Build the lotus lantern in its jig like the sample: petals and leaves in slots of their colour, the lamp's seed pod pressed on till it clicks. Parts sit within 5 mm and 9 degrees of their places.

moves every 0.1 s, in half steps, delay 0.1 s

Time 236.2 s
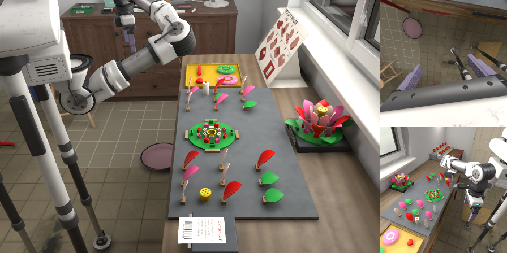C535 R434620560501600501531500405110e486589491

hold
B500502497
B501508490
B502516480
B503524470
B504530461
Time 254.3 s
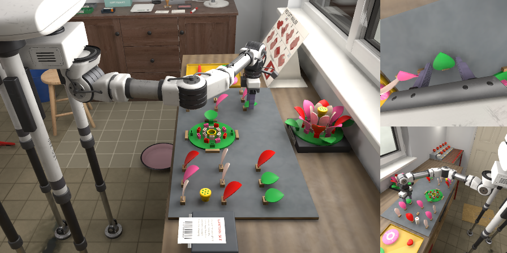C535 R555678533501600498495498400059e495623466

Re502494502
hold
hold
R500500500500500500480
hold
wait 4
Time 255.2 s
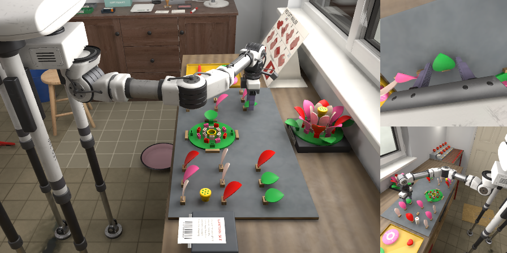C535 R555679533501600498495498400059e495623466

hold
hold
R500498500
R500488500
R500474500
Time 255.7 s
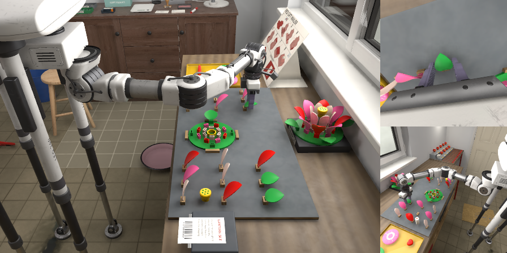C535 R555679533501600498495498400041e495623466

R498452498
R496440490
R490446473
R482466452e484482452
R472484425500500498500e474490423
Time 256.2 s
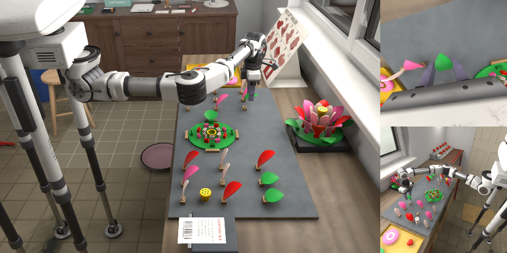C535 R553667529501600498495498400041e494618464

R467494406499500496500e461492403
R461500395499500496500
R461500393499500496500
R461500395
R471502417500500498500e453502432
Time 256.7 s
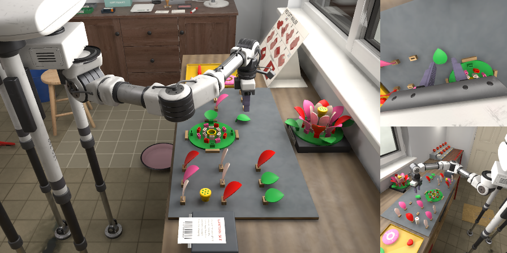C535 R545666504505600498495498400039e484617440

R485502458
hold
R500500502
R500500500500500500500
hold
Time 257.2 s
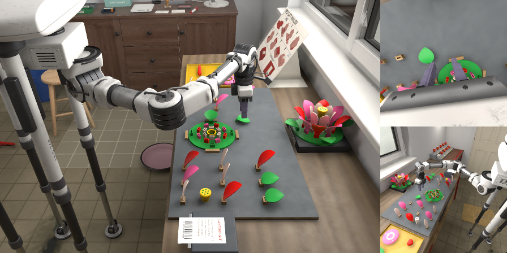C535 R542666496505600498495498400039e477618432

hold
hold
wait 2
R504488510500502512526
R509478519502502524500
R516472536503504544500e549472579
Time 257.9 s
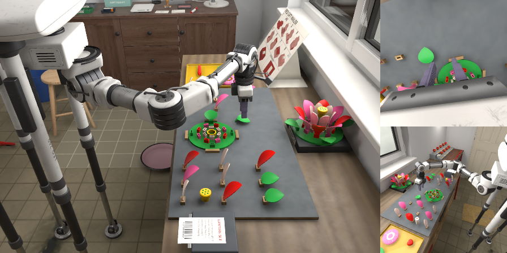C535 R542665497503600498495498400039e478617433

R520472548505506558500e563454618
R522472553505506560500e562454640
R522482547505506556500e551482646
R515492532504504540500e536500616
R509504517503502520500e518508564
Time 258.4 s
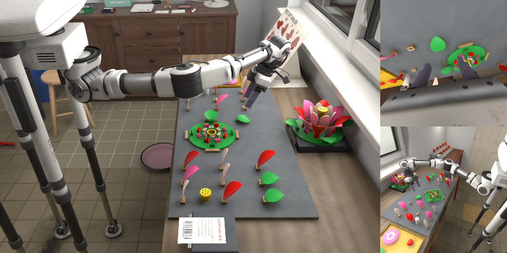C535 R546659508458591502491498400065e492610462

R505520503501502506500e505510519
R502542500
R502550500
R500542498
R500524498
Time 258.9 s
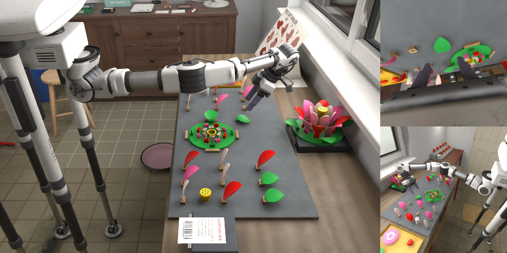C535 R547665510449586503490498401065e495614470

hold
hold
hold
R500504500
R498510500
R494518501
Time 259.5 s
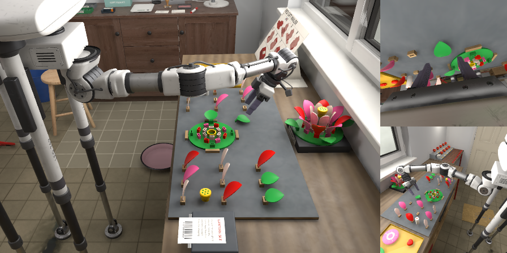C535 R547668510449586503490498401065e495615470

R492526501500498500500
R490534500
R488538500
R490536500500500498500e498510484
R490532502e498504488
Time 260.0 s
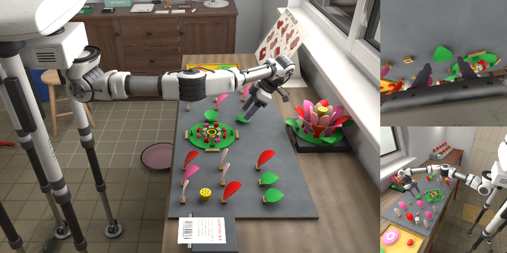C535 R545676510449586503491498400065e495619467

R492522501
R496514499
R500506500
R500502500500498500500
hold
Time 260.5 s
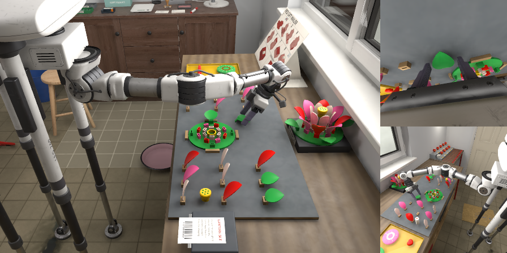C535 R544681510450587503491498400065e494620465

R500500500
R500500500500500500474
hold
hold
hold
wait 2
